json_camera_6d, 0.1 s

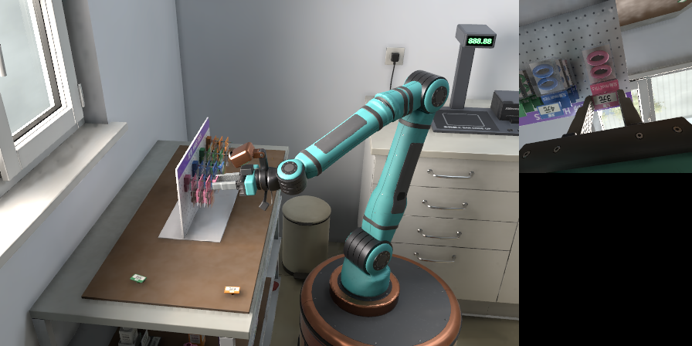R -124 27 1538, -98 7 20, -14 47 -87, 39. Camera 1768, -1 -88 -48
{"arm": {"position": [-0.124, 0.027, 1.538], "rotation": [0.151, 0.878, 0.453, -0.142, 0.473, -0.869], "gripper": 0.039}}

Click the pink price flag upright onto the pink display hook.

{"arm": {"position": [-0.132, 0.026, 1.539], "rotation": [0.150, 0.878, 0.454, -0.143, 0.473, -0.869], "gripper": 0.029}}
